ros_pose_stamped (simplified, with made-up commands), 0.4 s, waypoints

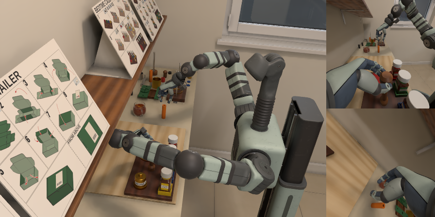R 462 -265 181, 0 0 -100, 99 -12 0, 14, tips 13 21 104, 13 58 105, 5 37 62, -8 34 55. L 473 72 163, -72 -24 -65, -32 95 0, 28, tips 14 -17 105, 20 -58 105, 5 -57 105, -8 -36 47. Base. Camera 321 1165 977, 9 -86 -51, -99 -14 6
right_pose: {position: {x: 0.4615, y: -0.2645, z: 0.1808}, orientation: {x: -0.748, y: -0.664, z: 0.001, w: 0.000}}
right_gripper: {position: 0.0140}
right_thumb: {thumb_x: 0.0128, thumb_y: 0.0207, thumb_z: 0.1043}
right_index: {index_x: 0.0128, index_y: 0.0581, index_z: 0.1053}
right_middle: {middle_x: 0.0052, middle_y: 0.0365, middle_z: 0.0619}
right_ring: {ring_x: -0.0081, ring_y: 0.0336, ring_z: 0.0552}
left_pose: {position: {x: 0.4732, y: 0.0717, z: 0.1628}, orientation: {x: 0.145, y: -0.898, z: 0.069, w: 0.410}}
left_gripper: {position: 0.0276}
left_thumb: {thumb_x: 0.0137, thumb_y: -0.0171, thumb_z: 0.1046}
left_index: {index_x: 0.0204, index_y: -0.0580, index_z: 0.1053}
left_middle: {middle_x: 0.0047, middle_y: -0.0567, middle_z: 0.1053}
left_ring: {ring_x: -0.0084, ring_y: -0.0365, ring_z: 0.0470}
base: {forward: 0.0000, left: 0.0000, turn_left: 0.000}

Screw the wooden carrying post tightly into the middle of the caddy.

right_pose: {position: {x: 0.4618, y: -0.2651, z: 0.1805}, orientation: {x: -0.748, y: -0.664, z: 0.000, w: 0.001}}
right_thumb: {thumb_x: 0.0127, thumb_y: 0.0209, thumb_z: 0.1043}
right_index: {index_x: 0.0128, index_y: 0.0574, index_z: 0.1053}
right_middle: {middle_x: 0.0052, middle_y: 0.0359, middle_z: 0.0615}
right_ring: {ring_x: -0.0081, ring_y: 0.0336, ring_z: 0.0553}
left_pose: {position: {x: 0.4727, y: 0.0688, z: 0.1612}, orientation: {x: 0.011, y: -0.910, z: 0.007, w: 0.415}}
left_gripper: {position: 0.0124}
left_thumb: {thumb_x: 0.0125, thumb_y: -0.0351, thumb_z: 0.1006}
left_index: {index_x: 0.0192, index_y: -0.0495, index_z: 0.1032}
left_middle: {middle_x: 0.0046, middle_y: -0.0501, middle_z: 0.1033}
base: {forward: 0.0001, left: -0.0001, turn_left: 0.000}
